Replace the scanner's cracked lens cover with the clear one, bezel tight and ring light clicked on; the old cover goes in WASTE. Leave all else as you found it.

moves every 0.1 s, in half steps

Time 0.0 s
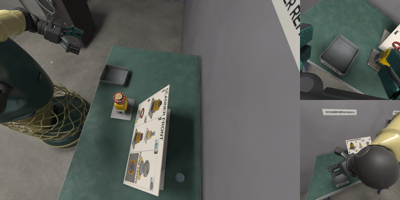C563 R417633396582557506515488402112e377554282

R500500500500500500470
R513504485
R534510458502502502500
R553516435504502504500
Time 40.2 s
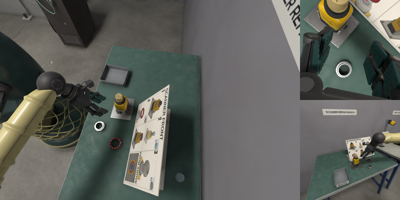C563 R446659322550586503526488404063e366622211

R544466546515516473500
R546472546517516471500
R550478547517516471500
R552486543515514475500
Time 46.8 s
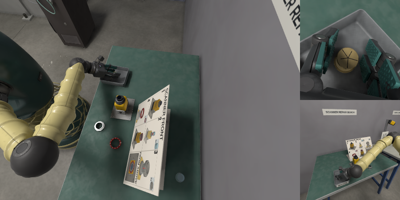C563 R447693395566568533545500411048e418618261

hold
R500482502
R500450502
R512428507500500500518
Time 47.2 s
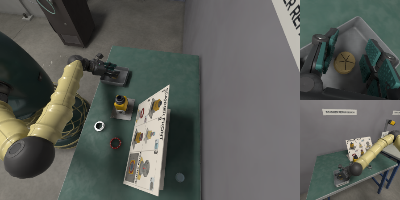C563 R447686395566568533545500411048e416615260

R533424518
R561440531500500500500
R580464542500500498500
R592484549e526508543
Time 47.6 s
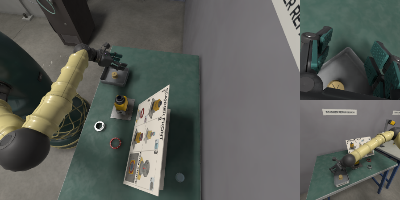C563 R462675402566567533545500411066e415608265

R596496549502500498500e530516546
R596502549e528512547
R594504549502498496500e527514551
R594508549e529522552
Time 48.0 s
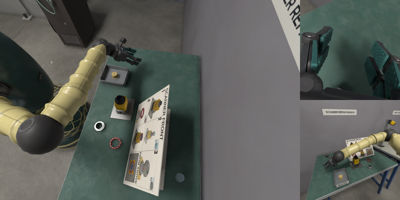C563 R483676412567566534545500411066e422610276

R596510547502500496500
R594514549
R594514549502500496500
R594516549
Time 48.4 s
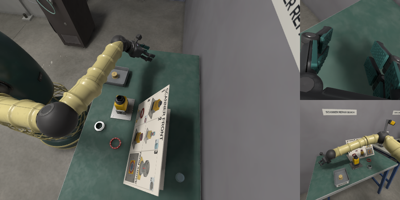C563 R504678422568565534545500411066e428615288

R594516547502500496500
R586518542
R574516536
R549510524
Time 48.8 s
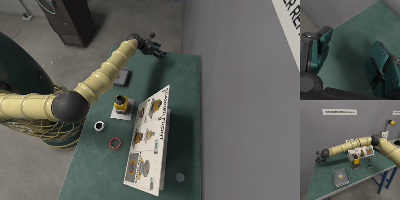C563 R521681431568564535545500411066e433620302

R521506511
hold
R498500500500500498500
hold
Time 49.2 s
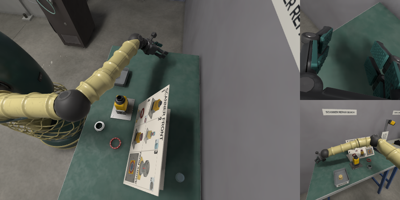C563 R523682431569564535545500411066e433621304

hold
R509478482494504496500
R516456463487506489500
R518442453479510487500
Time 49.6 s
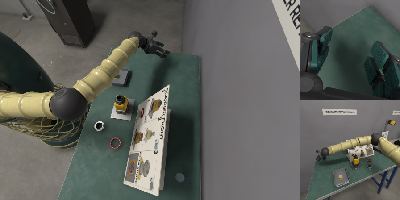C563 R525676426573562529543492410066e432617303

R520444451473512487500
R522444451471514487500
R521442449469514488500e483454517
R519442449466514490500
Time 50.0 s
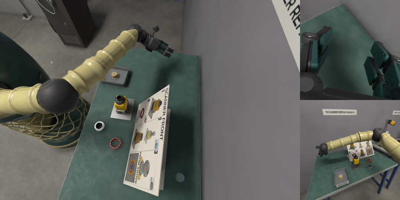C563 R529663415580560508532468411066e428606305

R520444453466516492500
R520444453468516494500
R518444453468516496500
R518446451466516500500
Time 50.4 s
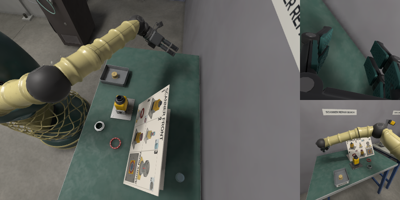C563 R534651404582556485521447418066e425597311

R518444453466516502500
R518446455468516504500
R518446455468516506500
R518448455468516508500
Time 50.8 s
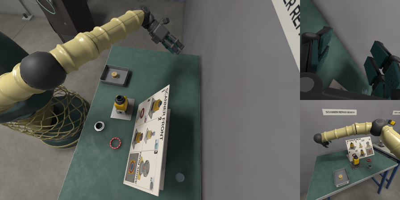C563 R538639393576553463516429431066e422591319

R516448455470516508500
R514450459476514509500
R514458465482510507500
R509476478
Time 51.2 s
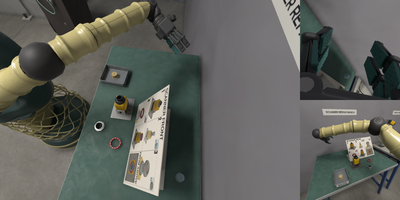C563 R541629385569550449515420442066e420589326

R504492492496502502500
hold
hold
hold
hold
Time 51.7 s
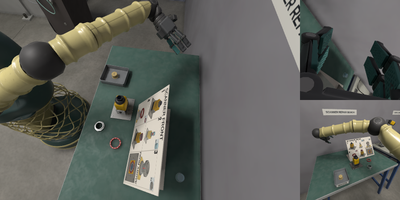C563 R541629385569550448515420443066e420589326

R498500500
hold
hold
hold
R498488468502498498500
